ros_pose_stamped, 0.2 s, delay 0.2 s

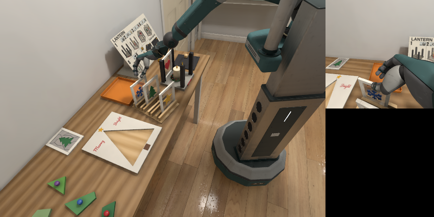R 13 768 1003, -49 40 -77, 63 78 0, 23, tips 15 28 124, 21 65 125, 4 66 125. Base. Camera -752 607 1567, 67 5 -74, -2 -100 -9
pose: {position: {x: 0.0127, y: 0.7683, z: 1.0026}, orientation: {x: -0.315, y: -0.887, z: -0.114, w: 0.317}}
gripper: {position: 0.0227}
thumb: {thumb_x: 0.0153, thumb_y: 0.0278, thumb_z: 0.1239}
index: {index_x: 0.0209, index_y: 0.0654, index_z: 0.1251}
middle: {middle_x: 0.0036, middle_y: 0.0656, middle_z: 0.1250}
base: {forward: 0.0000, left: 0.0000, turn_left: 0.000}

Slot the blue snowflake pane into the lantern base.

pose: {position: {x: 0.0119, y: 0.7681, z: 0.9742}, orientation: {x: -0.315, y: -0.887, z: -0.114, w: 0.317}}
gripper: {position: 0.0229}
thumb: {thumb_x: 0.0152, thumb_y: 0.0271, thumb_z: 0.1242}
middle: {middle_x: 0.0037, middle_y: 0.0657, middle_z: 0.1250}
base: {forward: -0.0001, left: 0.0000, turn_left: 0.000}
